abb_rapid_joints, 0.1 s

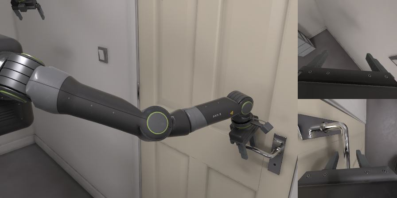R joints 50 41 39 33 -74 -108, 699 -551 1010, 37 -9 -92, -93 0 -37, 50. L joints 16 117 93 -93 79 52, 460 627 1406, 45 45 -77, 73 -69 2, 110. Torso joints 824. Camera -110 -918 1525, 63 69 -36, 73 -68 -1
T_ROB_R: MoveAbsJ [50.0,40.6,39.1,32.6,-74.3,-108.4], vmax, fine, tool0;
T_ROB_R: g_MoveTo 50.1;
T_ROB_L: MoveAbsJ [16.4,116.9,92.5,-92.5,79.3,52.3], vmax, fine, tool0;
T_ROB_L: g_MoveTo 110.0;
Set_torso [823.9];

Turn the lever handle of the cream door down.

T_ROB_R: MoveAbsJ [49.6,40.7,39.8,32.7,-74.5,-108.1], vmax, fine, tool0;
T_ROB_L: MoveAbsJ [16.4,116.9,92.5,-92.6,79.3,52.3], vmax, fine, tool0;
